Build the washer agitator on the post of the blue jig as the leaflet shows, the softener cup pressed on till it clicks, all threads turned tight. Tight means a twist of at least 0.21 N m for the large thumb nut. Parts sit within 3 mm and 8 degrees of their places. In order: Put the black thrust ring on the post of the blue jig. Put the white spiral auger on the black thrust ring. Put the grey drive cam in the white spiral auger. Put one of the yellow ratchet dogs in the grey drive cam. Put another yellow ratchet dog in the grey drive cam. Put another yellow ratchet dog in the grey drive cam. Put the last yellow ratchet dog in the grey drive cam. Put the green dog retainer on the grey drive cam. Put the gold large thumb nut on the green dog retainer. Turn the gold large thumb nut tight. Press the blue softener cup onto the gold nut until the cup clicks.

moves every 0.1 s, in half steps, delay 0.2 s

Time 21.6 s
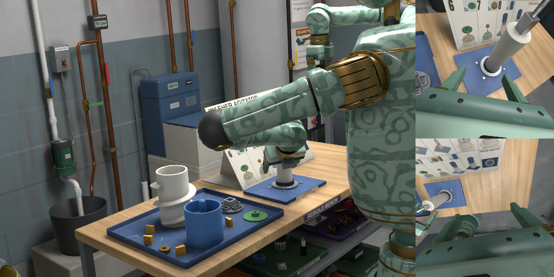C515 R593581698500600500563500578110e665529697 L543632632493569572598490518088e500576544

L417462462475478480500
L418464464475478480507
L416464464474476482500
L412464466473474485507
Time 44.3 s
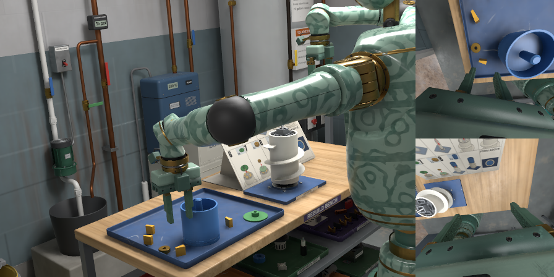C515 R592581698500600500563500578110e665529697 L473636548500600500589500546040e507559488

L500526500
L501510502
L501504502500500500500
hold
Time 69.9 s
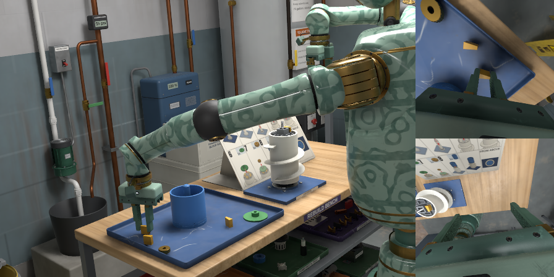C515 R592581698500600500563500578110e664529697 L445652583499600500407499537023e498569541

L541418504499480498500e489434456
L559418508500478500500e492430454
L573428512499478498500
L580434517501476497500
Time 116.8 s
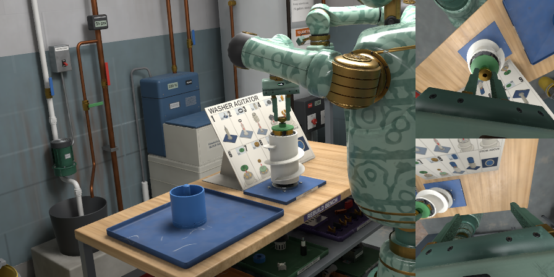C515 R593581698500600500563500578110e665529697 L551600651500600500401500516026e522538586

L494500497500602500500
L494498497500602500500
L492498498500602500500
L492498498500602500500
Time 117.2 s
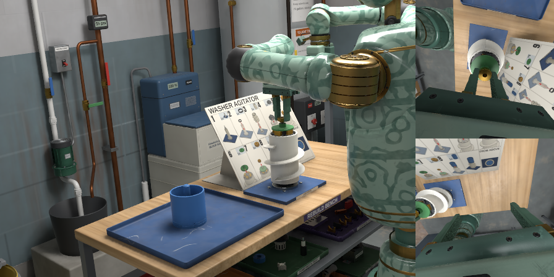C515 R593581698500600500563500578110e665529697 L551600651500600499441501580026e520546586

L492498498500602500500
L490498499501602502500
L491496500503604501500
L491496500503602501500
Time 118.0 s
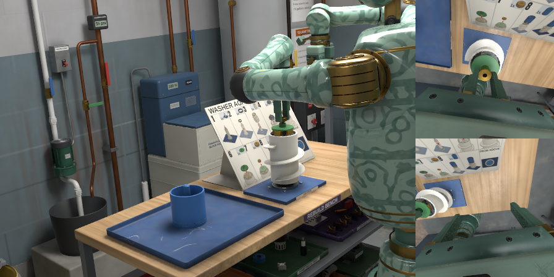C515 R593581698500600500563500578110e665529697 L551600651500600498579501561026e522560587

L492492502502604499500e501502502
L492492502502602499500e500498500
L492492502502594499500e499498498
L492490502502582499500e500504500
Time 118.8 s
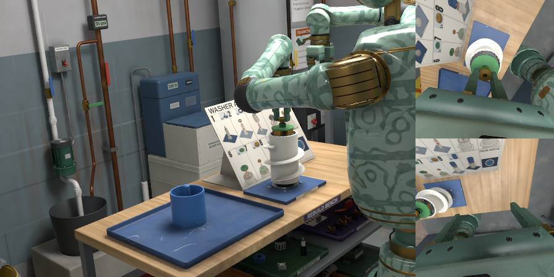C515 R593581698500600500563500578110e664529697 L551600651500600498578499437026e524566588

L500500500500500500500
hold
hold
hold
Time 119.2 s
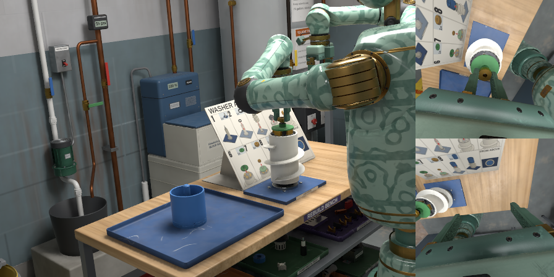C515 R593581698500600500563500578110e664529697 L551600651500600498577499436026e524567588

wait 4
L500498500500496500511
L498496501501470502500
L497492502501440502500
L497494499500418500500
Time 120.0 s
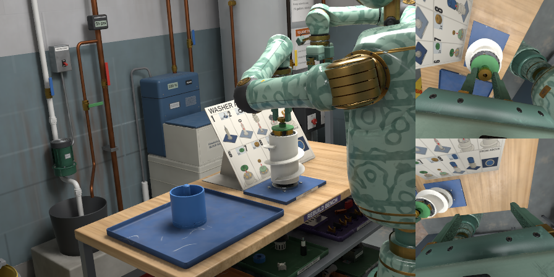C515 R593581698500600500563500578110e664529697 L551600651500600498580499440037e524566588

L499498498500406500500
L502498499500400500500
L502498499500400500500e493472495
L500498500500400500500
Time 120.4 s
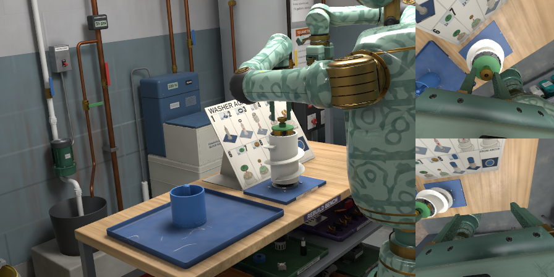C515 R593581698500600500563500578110e664529697 L550600651499600499600501499037e522560588

L500500500500400500500
L502500499501398502500
L502498499500400500500
L502498499500400500500
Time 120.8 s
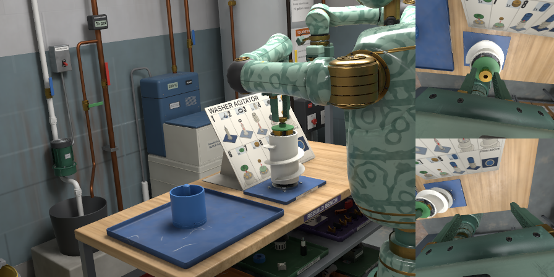C515 R593581698500600500563500578110e664529697 L550600651500600499572501569037e521553587

L502500499500400500500
L501500497500400500500
L501500497500400500500
L500500500500400500500
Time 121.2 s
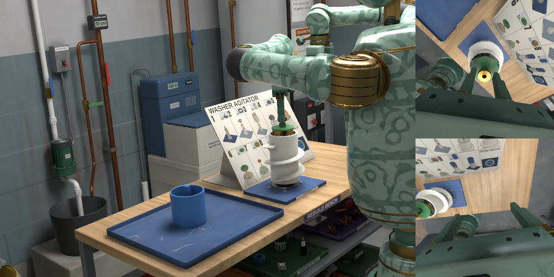C515 R593581698500600500563500578110e664529697 L550600651500600499504501600037e520545586

L500498500500402500500
L502498499500400500500
L502500499500398500500
L502500499500400500500
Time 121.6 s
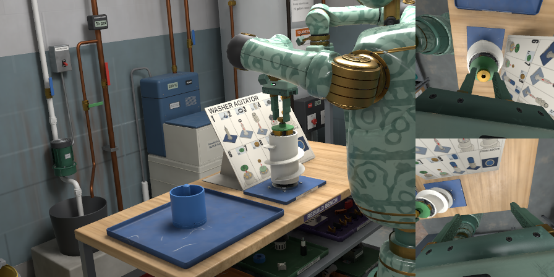C515 R593581698500600500563500578110e664529697 L550600651500600500433500575037e521537586

L502500499500400500500
L501500497500400500500
L499500498500400500500
L500498500500408500500
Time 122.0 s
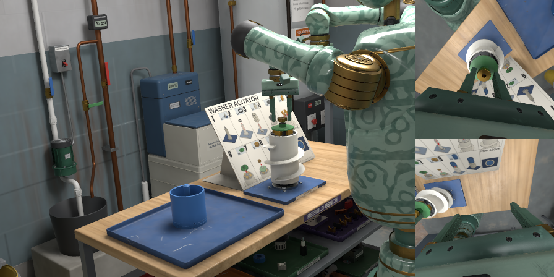C515 R593581698500600500563500578110e664529697 L550600651500600500400500507037e524530586

L500498500500422500500e512482500
L502498499500452500500
hold
hold
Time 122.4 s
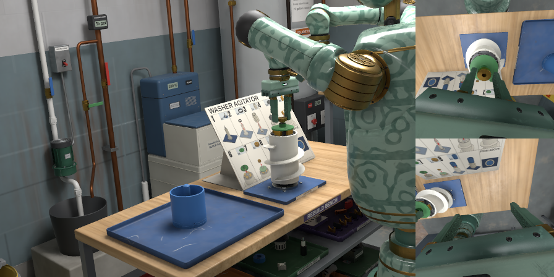C515 R593581698500600500563500578110e664529697 L550600651500600500416500446037e528524586

hold
L500500500500532500486
L499500498499564498500
L498500497500584500500
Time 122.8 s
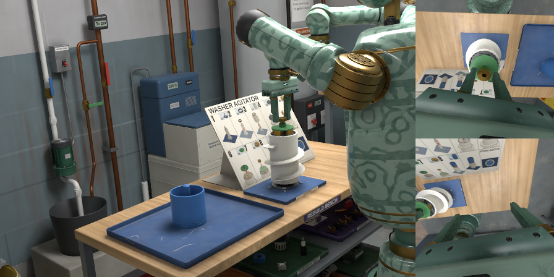C515 R593581698500600500563500578110e664529697 L550600651499600500415500447037e528524586

L496500497500594500500
L496500497500600500494
L496498497500602500500
L496498497500600500500
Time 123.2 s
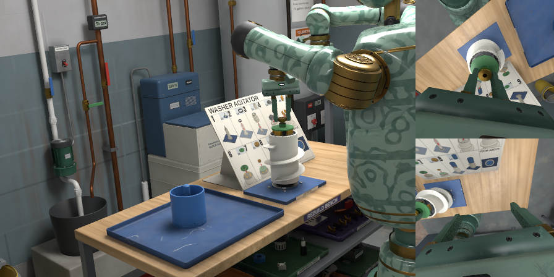C515 R593581698500600500563500578110e665529697 L551600651500600500400500510028e524530586

L496498497500600500500
L495498498500600500500
L495498498500602500500
L495498498502602499500
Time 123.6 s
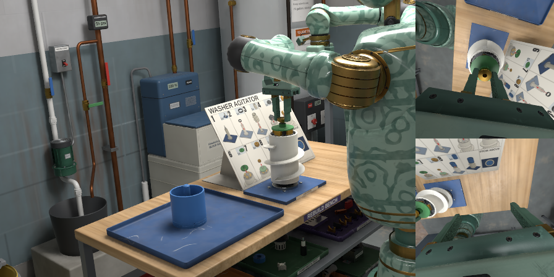C515 R593581698500600500563500578110e665529697 L551600651500600499435501576028e522539586

L493498499502602499500
L493498499501600502500
L493498499501600502500
L493498499501600502500
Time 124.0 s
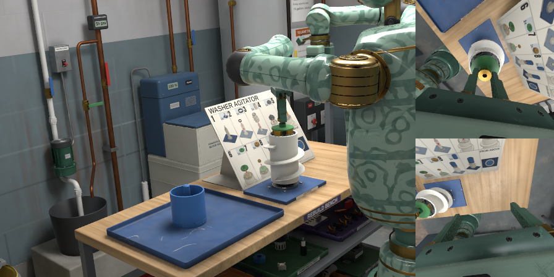C515 R593581698500600500563500578110e665529697 L551600651501600499507501600028e520547586

L493498499503600501500
L494498501503602501500
L494498501503602501500
L494498501503600501500
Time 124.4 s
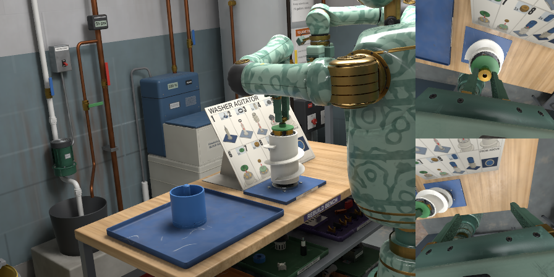C515 R593581698500600500563500578110e665529697 L551600651501600498574501567028e521554587

L494498501500600500500
L494498501500602500500
L494498501503598501500
L494498501503594501500
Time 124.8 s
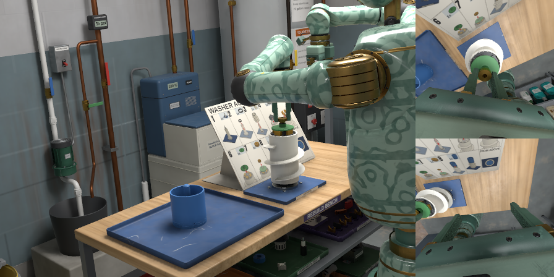C515 R593581698500600500563500578110e664529697 L551601651500600498600500497028e522561588

L494498501502578499510e503514501
L494498501502546499509
L494498501501516502500
hold
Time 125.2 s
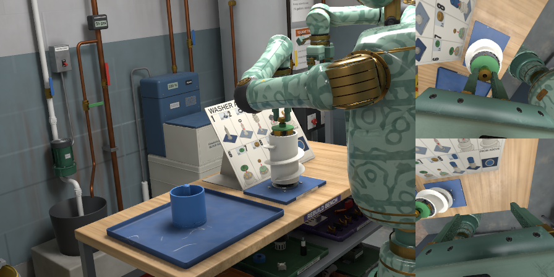C515 R593581698500600500563500578110e664529697 L551600651500600499579499439038e524566588

hold
hold
hold
L499500498500470500500
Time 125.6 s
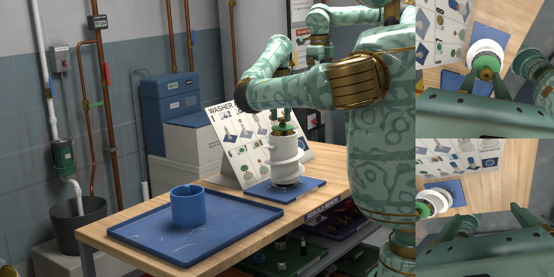C515 R593581698500600500563500578110e664529697 L550600651499600499577500436037e524566588

L501500497500438500500
L502498499500416500500
L502498499500404500500
L500498500500402500500
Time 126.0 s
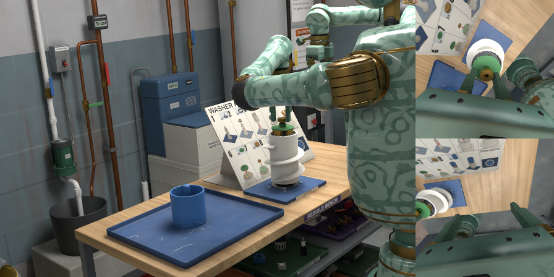C515 R593581698500600500563500578110e664529697 L550601651499600499593500463037e523564588

L500498500500400500500
L502498499500400500500
L501498497500400500500e495472496
L501498497500400500500
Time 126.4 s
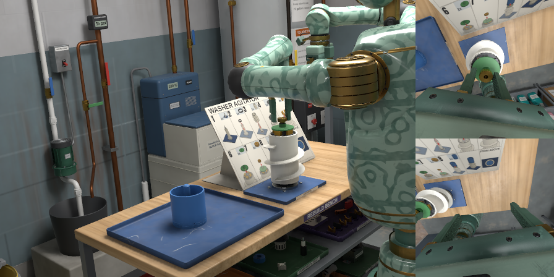C515 R593581698500600500563500578110e664529697 L550601651500600499593501537037e521556587

L502500499500400500500
L500498500500400500500
L500498500500402500500
L502498499500400500500
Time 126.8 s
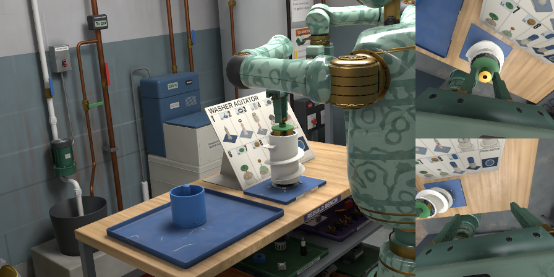C515 R593581698500600500563500578110e664529697 L550601651500600499541501591037e520549586

L502500499500400500500
L501500497498400501500
L501498497498402501500
L502498499500400500500
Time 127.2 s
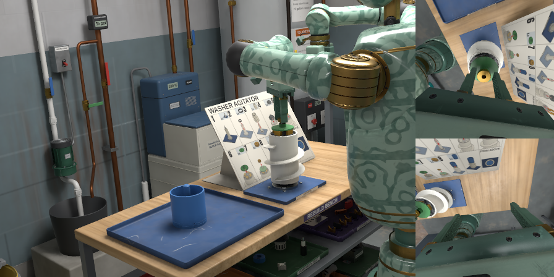C515 R593581698500600500563500578110e664529697 L550601651500600500465501594037e521541586

L502498499500400500500
L502498499500400500500
L500498500500400500500
L500500500500400500500
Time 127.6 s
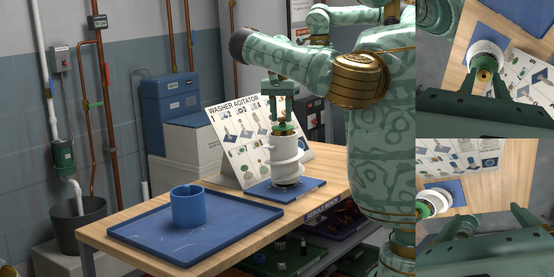C515 R593581698500600500563500578110e664529697 L550600651500600499410500544037e523534586

L501500497500402500500
L501498497500408500500
L500498500500422500500
L500498500500454500500e505494502
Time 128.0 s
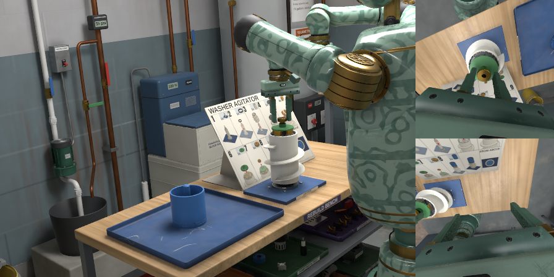C515 R593581698500600500563500578110e664529697 L550601651500600500405500470037e526526586

hold
hold
hold
L502500499500530500486
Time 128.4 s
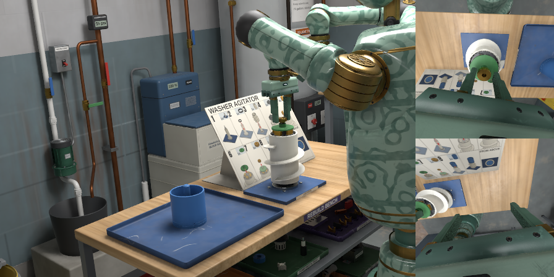C515 R592581698500600500563500578110e664529697 L550600651500600500417500444037e528524586

L502500499500564500500
L499500498500584500500
L499500498500596500500
L500498500500600500500
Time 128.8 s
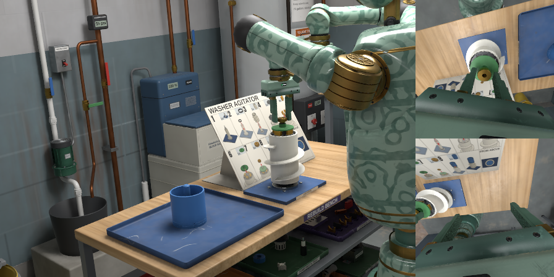C515 R593581698500600500563500578110e665529697 L550600651500600500404500473037e526527586

L500498500500600500500
L496500500500600500500
L496500500502600499500
L496498500502600499496
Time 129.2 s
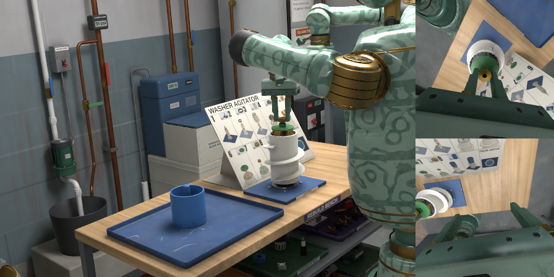C515 R593581698500600500563500578110e665529697 L551600651500600499412501547027e523535586

L496498500501600502500
L496498500501600502500
L496498500502598499500
L496498500502598499500
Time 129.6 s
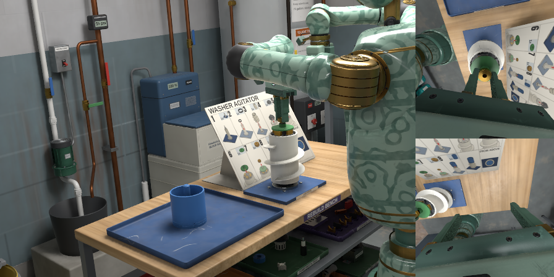C515 R593581698500600500563500578110e665529697 L551601651500600499469501595027e521543586

L496498500501602502500
L496498500501600502500
L496498500502600499500
L496498500502602499500
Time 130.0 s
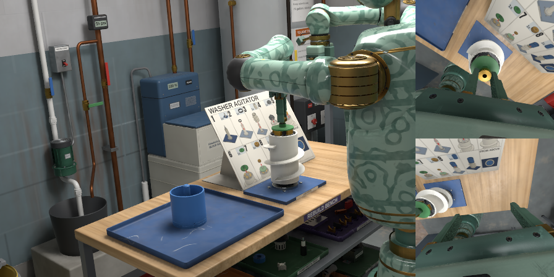C515 R593581698500600500563500578110e665529697 L551601651500600498544501590027e520551587

L495498498503600501500
L495498498503600501500
L493498499501600502500
L493498499501600502500
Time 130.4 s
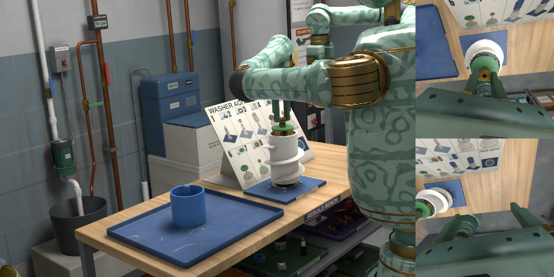C515 R593581698500600500563500578110e665529697 L551601651500600499594500534027e521558587

L493498499502598499500
L493498499502592499500e505518502
L493498499501580502511
L493498499501548502500
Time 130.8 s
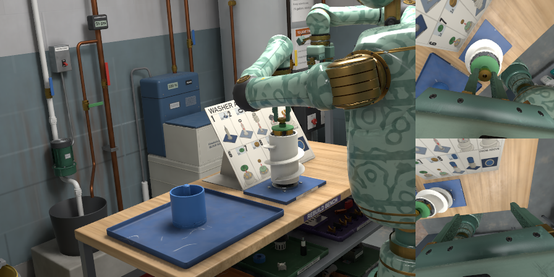C515 R593581698500600500563500578110e665529697 L551601651500600499592499461027e523565588

hold
hold
hold
hold
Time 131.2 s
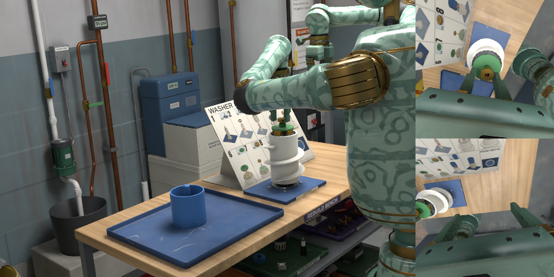C515 R592581698500600500563500578110e664529697 L550601651500600499577500436038e524567588

hold
L502500499500470500500
L502500499500438500500
L502498499500416500500
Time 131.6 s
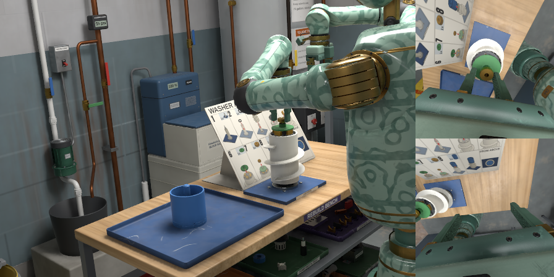C515 R592581698500600500563500578110e664529697 L550601651500600499579500438038e524567588

L502498499500404500500
L500498500500400500500
L499498498500400500500
L501498497500398500500
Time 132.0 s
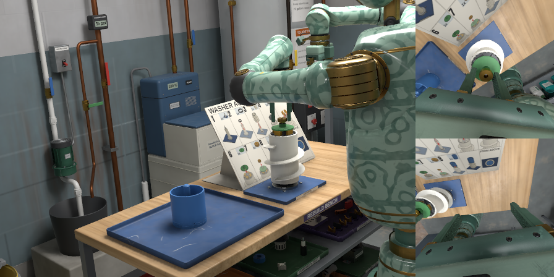C515 R593581698500600500563500578110e664529697 L550601651500600499600500499038e522561587

L502500499500400500500
L502500499500400500500
L502498499500400500500
L502498499500402500500
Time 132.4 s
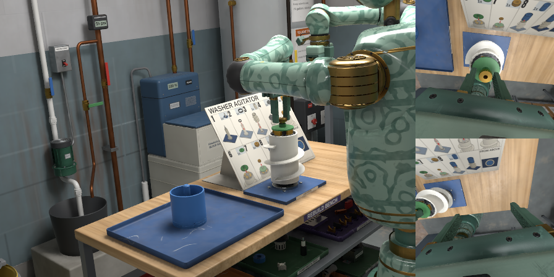C515 R593581698500600500563500578110e664529697 L550601651500600499572501570038e520553587

L500498500499400498500
L500498500499400498500
L502498499500400500500
L502498499500400500500
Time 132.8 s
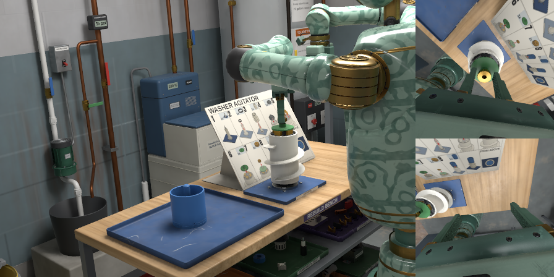C515 R593581698500600500563500578110e664529697 L550601651500600499504501600038e520545586

L501498497500402500500
L501500497498400501500
L502500499498398501500
L502498499500400500500
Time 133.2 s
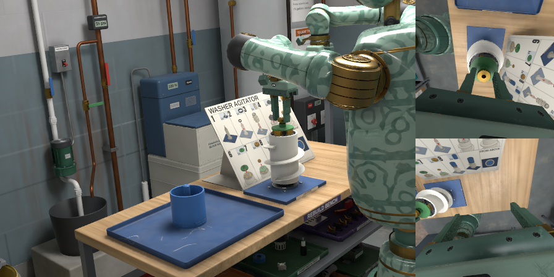C515 R593581698500600500563500578110e664529697 L550601651500600500433500574038e521537586

L500498500500400500500
L499500498500400500500
L502500499500402500500
L502498499500410500500
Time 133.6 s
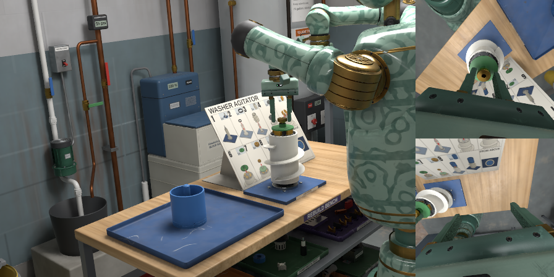C515 R593581698500600500563500578110e664529697 L550601651500600500400500506038e525530586

L500498500500422500500e511486503
L499498498500452500500
hold
hold
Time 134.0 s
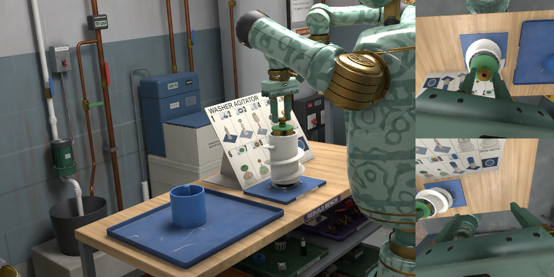C515 R593581698500600500563500578110e664529697 L550601651500600500416500446038e528524586

hold
L502500499500532500486
L502500499500564500500
L497500499500584500500
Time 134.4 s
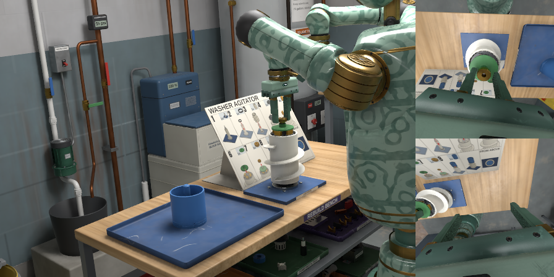C515 R593581698500600500563500578110e664529697 L550601651500600500415500447035e528524586

L497500499500596500500
L496498497500600500494
L496498497500600500500
L496498497502600499500
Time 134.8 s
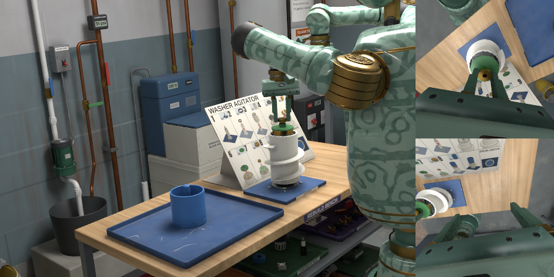C515 R593581698500600500563500578110e665529697 L551601651500600499401500510028e524531586

L496498497502600499500
L495498498500600500500
L495498498500602500500
L495498498500602500500
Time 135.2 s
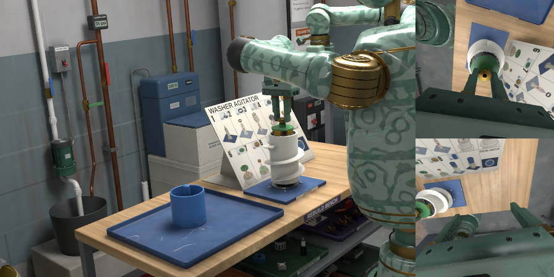C515 R593581698500600500563500578110e665529697 L551601651501600499435501576028e521539586

L495498498501602502500
L496498500501602502500
L496498500503602501500
L497498499500600500500
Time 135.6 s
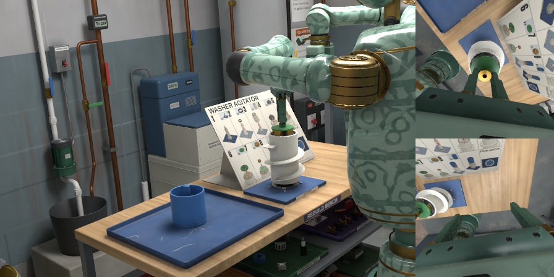C515 R593581698500600500563500578110e665529697 L551601651500600499506501600028e520547586

L499500498500600500500
L498500497500602500500
L498500497500600500500
L497500495500600500500
